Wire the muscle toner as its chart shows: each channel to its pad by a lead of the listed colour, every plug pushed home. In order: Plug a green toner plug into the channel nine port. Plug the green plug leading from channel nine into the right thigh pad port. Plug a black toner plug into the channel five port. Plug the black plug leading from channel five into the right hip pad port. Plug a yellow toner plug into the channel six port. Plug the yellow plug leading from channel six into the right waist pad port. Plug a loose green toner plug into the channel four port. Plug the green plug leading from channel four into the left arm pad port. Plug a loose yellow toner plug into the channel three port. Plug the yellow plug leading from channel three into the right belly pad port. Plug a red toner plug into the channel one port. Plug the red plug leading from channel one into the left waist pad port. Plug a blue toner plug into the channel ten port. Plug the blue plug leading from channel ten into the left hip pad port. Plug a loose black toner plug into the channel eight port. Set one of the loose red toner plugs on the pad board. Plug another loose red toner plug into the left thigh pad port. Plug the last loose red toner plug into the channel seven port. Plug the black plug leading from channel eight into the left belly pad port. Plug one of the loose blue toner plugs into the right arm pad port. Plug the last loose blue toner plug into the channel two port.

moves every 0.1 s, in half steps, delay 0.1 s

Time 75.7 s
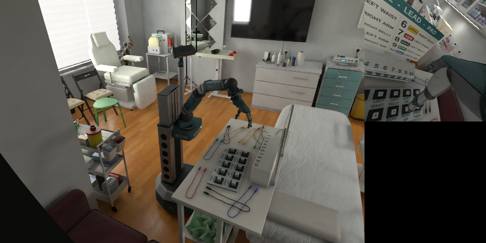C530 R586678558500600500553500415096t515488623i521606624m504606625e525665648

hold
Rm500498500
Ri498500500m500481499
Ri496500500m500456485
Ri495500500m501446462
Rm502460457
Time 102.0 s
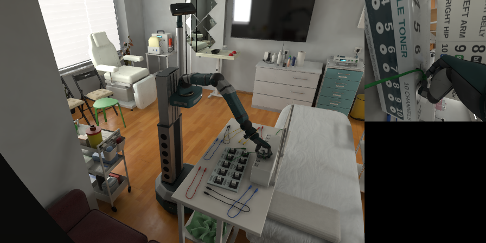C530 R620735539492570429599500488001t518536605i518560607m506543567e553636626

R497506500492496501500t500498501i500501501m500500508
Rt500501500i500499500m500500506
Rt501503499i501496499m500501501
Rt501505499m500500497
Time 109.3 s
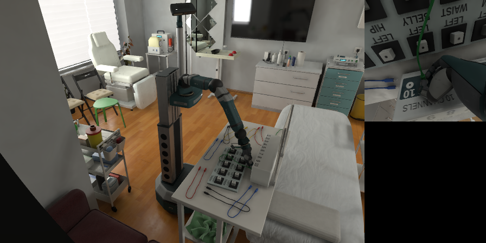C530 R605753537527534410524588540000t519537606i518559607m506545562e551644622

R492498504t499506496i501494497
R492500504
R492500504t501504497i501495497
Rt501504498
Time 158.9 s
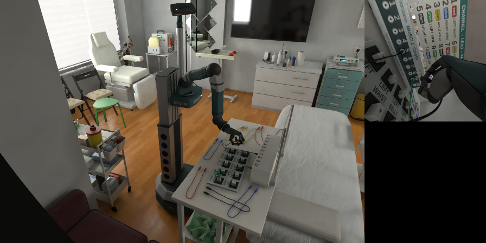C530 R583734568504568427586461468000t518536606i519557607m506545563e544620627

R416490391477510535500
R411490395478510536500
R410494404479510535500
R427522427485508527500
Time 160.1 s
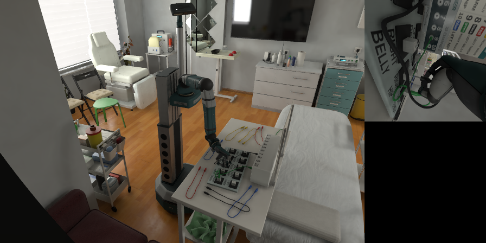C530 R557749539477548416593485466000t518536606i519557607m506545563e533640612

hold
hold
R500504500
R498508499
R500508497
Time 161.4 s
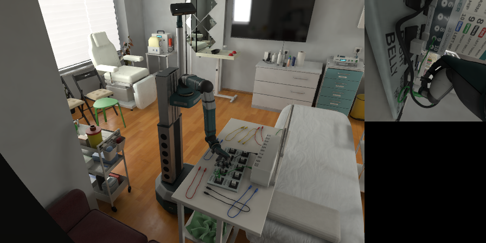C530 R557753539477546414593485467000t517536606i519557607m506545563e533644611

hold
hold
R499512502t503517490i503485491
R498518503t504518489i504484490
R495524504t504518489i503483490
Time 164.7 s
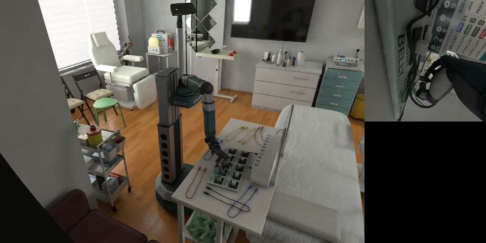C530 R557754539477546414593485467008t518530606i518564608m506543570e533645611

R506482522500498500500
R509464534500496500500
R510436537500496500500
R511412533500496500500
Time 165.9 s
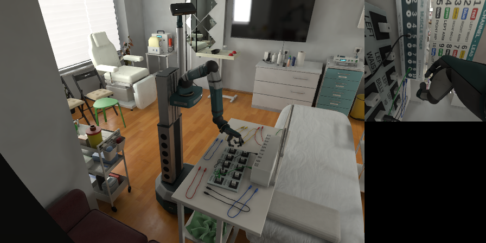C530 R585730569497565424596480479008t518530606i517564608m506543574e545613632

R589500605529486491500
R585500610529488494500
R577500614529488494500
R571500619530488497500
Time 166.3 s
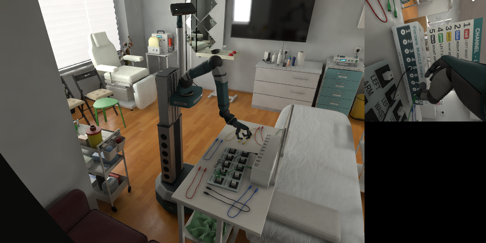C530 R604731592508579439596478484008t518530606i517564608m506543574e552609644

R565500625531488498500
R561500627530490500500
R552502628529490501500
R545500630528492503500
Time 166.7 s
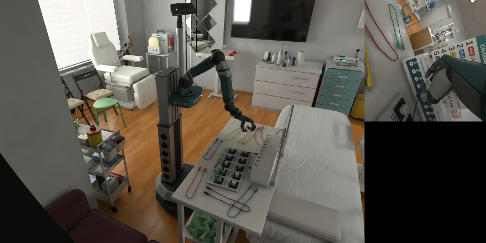C530 R616731618512590458597480487008t518530606i517564608m506543574e557604656

R537500635529492504500
R531500637528492506500
R522500638527494507500
R517500639527494510500
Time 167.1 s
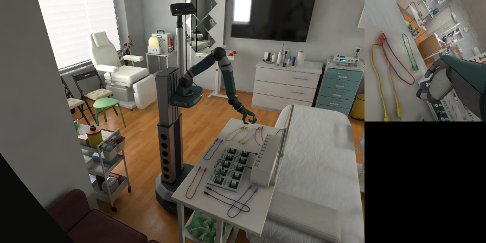C530 R623732646511597478599487489008t518530606i517564608m506543574e560601669

R508500640526494512500
R502506636523494512500
R496536609519496511500
R495568578514498508500
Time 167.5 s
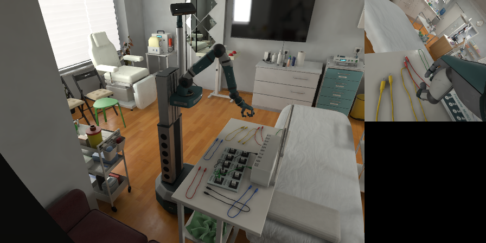C530 R624733674503600495600496492008t518530606i517564608m506543574e562601681

R497584545
R500580520
R500564507502500501500
R499546502
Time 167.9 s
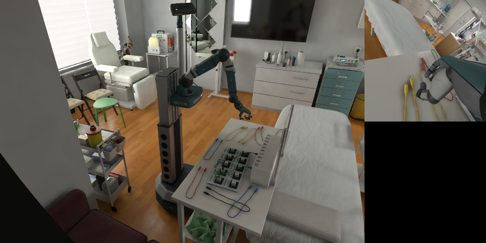C530 R623750682500600500600500492008t518530606i517564608m506543574e572613683

R500524500
hold
hold
hold
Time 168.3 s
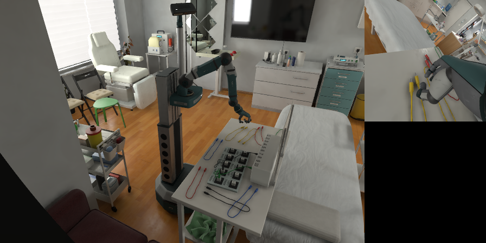C530 R623754682500600500600500492008t518530606i517564608m506543574e574616683

Rt504501501i500503501m500500502
Rt524514502i498519508m499500514
Rt542531495i498547507m498528545
Rt542547482i504566492m497581544
Rt521554470i510554482m499601513
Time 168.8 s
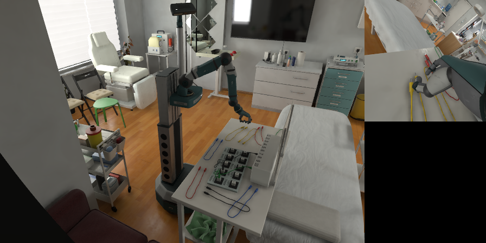C530 R623754682500600500600500492012t552550607i515599618m505555610e574616683

Rt497546471i508526486m500575485
Ri506509492
Rt492509494i502499501m501506495
Rt497494506i495479517m500478513
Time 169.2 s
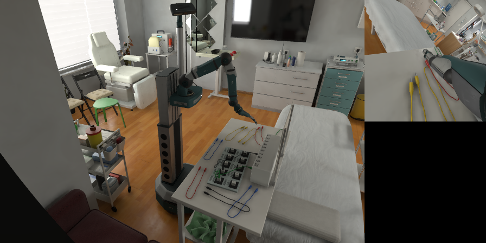C530 R623754682500600500600500492026t560602575i525640601m504647608e574616683

Rt494479513i491446528m500431514
Rt484465512i493421520m501405480
Rt471457501i498436507m502427454
Rt471462494m502469456
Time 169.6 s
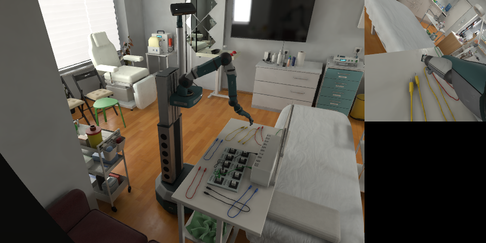C530 R623754682500600500600500492000t546576588i516573629m504558608e574616683

Rt482477494
Rt492491496i500497499m500499493
Rt496496498i500495499
R500508500i500495499
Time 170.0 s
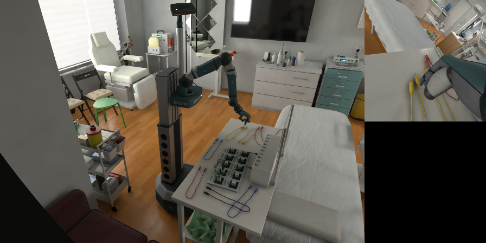C530 R623754682500600500600500492000t523547581i517553626m506544575e574616683

R500524500t498498499i500496499
R500536500
R500538500
R495530506
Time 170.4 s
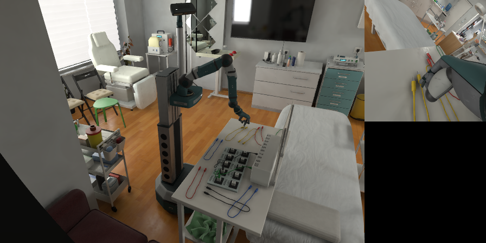C530 R623760682500600500600500492000t521544580i517548625m506543574e577622682

R486520519500496500500
R477510531500492500500
R474502535500492500500
R477492531500494500500
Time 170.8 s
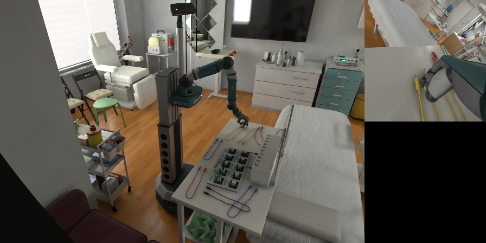C530 R620763687500600500600500495000t521544580i517548625m506543574e578623686

R486474519500496500500
R494462508
R500460500
R502470497
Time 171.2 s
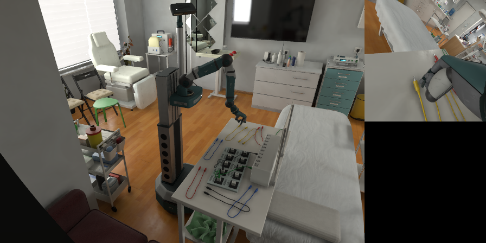C530 R618759690500600500600500498000t521544580i517548625m506543574e575619687

hold
hold
R500500500
hold
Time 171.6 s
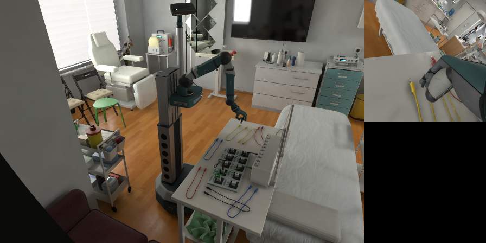C530 R618755690500600500600500498000t521544580i517548625m506543574e573615687

Rt500500502i499503501
Rt499499515i498517504
Rt497483537i498532504
Rt495455540i499548499
Rt496446525
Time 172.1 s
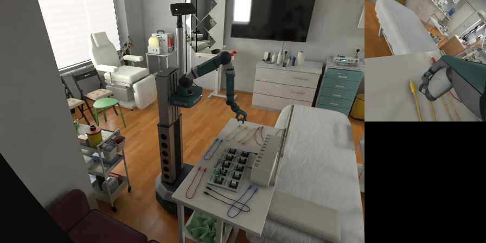C530 R618755690500600500600500498018t518528617i515579629m506543574e573615687

Rt498465507
Rt499482498i500512497
hold
Ri500505498
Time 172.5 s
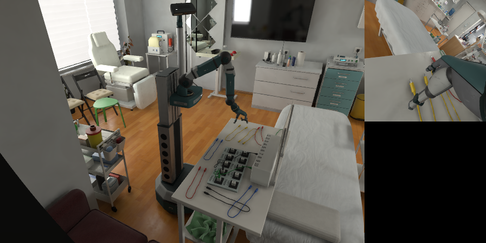C530 R618755690500600500600500498069t515489623i515604624m506543574e573615687

hold
hold
hold
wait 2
R502504494510516493500t500502501i500496502
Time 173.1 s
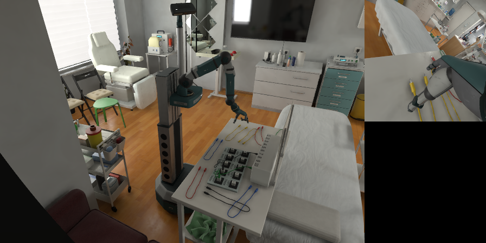C530 R618755690500600500600500498071t515488623i515605623m506543574e573615687

R503510490522532487500t500512501i500482498
R505516486533546482500
R507518483543554479500t500512501i500487493
R507520480547558477500t500507499i501488484
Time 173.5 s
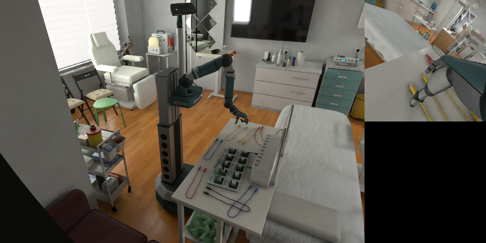C530 R620757688515597520594493466049t515501626i515586621m506543574e577622684

R507520478548556476500t500504497i501489486
R507518480545550476500t500506492i501491491
R505516484541542478500t501511485i501491499
R502514487533532482500t500510484i501489500
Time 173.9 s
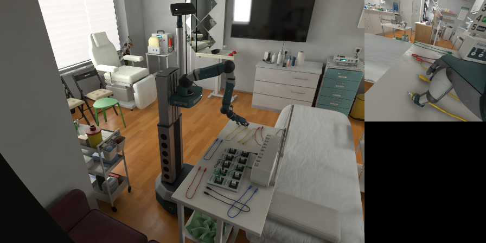C530 R622761685542581541574496432032t516510617i517572608m506543574e581633680

R503510490524522488500t501510489i501495500
R502504494513512492500t501509496i501496500
Rt501512499
Rt501509500i500499500
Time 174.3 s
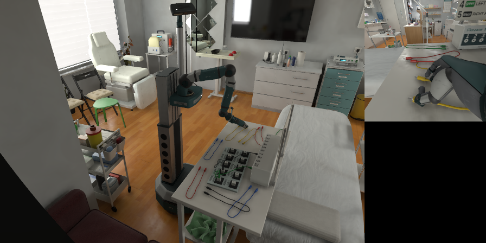C530 R623762684551573545566500425016t517523607i518565608m506543574e582637679

Rt500499499i500496499m500500499
Rt500499500i499499500m501500500
Rt500501500
Ri500501500m500500501
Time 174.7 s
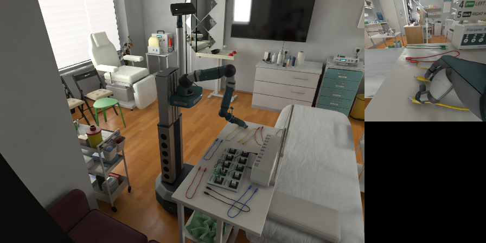C530 R623762684551573545566500425012t517526607i518564608m507543574e582637679

R506502499t500500499i500500499
R524510498t500502499i500497499m500500499
R542518496t501502500i500500501m500501500
R535528496t500502500i500499500
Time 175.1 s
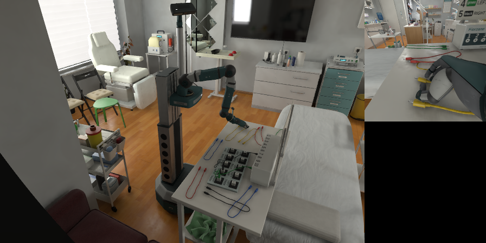C530 R628764683551573545566500425009t517528606i518563608m506543574e583639679

R517532497t500501500i500501500m500500501
R503522500
hold
Rt499504501i500496501
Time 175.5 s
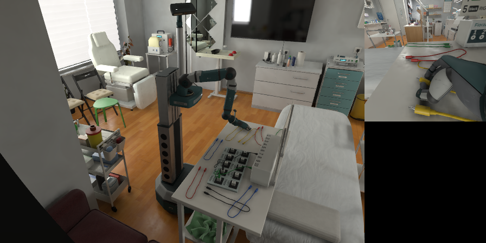C530 R630767683551573545566500425008t518530606i518563607m506543575e584643679

hold
hold
Rt499503500i500496501
Rt499498500i500496501
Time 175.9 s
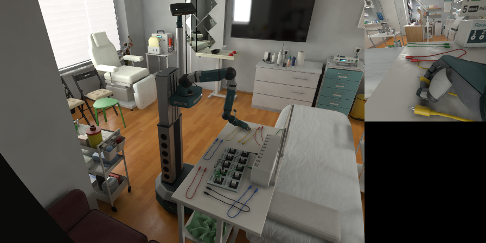C530 R630767683551573545566500425003t519533607i518559607m506543575e583643679

Rt499499499i500499500
Rt499502499i500499499m500500498
Rt500505498i501498498m500500497
Rt500505498i501497498m500500497
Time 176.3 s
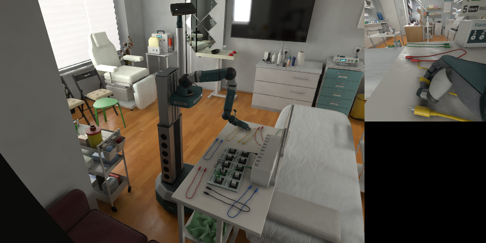C530 R630767683551573545566500425003t519533606i519558607m507544573e583643679

Rt500505498i501495498m500500497
R499496502t499505498m500500497
R499480502m500500497
R500466500t499504499i500496499m500500497
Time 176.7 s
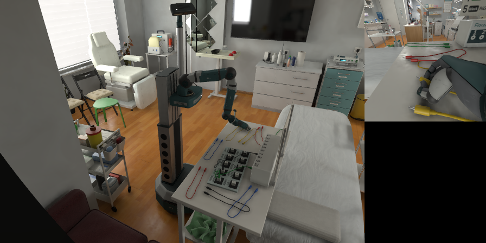C530 R630766683551574545566500425001t518534605i519557607m506544569e583641679

R500458500t500502500i500498500m500500497
R500468500t501501500m500500497
R500484500
hold
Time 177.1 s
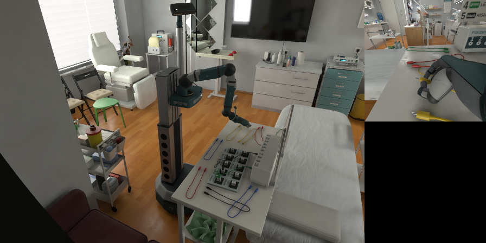C530 R630759683551573545566500425001t518534606i519557608m507544566e581635679

Rm500500501
hold
R500484500t500503499i500496498
R500458500t501505498i501495497m500500498
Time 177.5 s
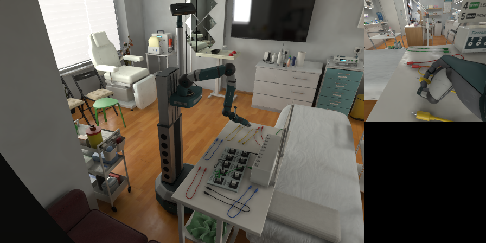C530 R630758683551573545566500425001t518534606i519557608m507544567e581634679

R501426498t500506498i501494497
R501396496t501506498m500500497
R507392470505510504500i501494497m500501498
R514414431511522506500t501507497i501493496
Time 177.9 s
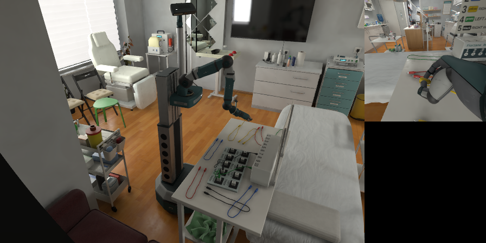C530 R630739680552573544564501423001t518535606i518557608m507545563e573615679

R517446396517532507500t501505498i501494497
R517476373518538509500
R509494363518540509500t501506497i501493496
R502500360518542506500t501508497i502491495
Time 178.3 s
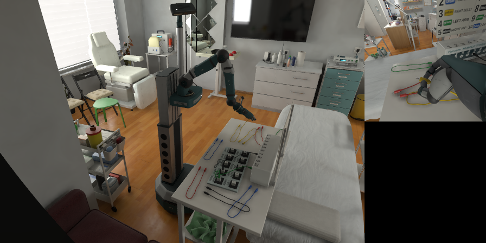C530 R634732656559571539541515410001t518535606i518557608m507545563e565608668

R493502358518542506500t501509496i502490494
R484502357518542506500t501510495i502489493
R476500358516540505500t502512494i503488492
R468500357516540505500
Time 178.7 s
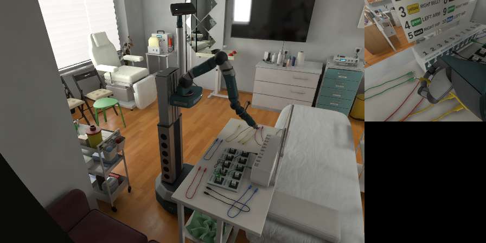C530 R632732627567568530512529405001t518535606i518557608m507545563e560609656

R462502360518540503500
R453502361516542502500
R448502365516540502500
R441500367516540502500
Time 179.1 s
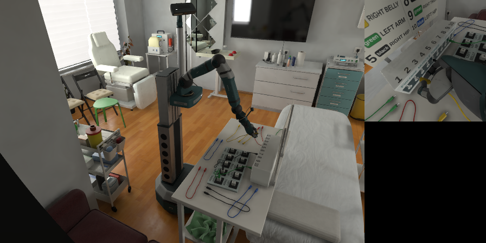C530 R624732598573567518484542411001t518535606i518557608m507545563e554611644

R435502373514540501500
R430508379514538501500
R442532403512530501500
R466568442506518499500
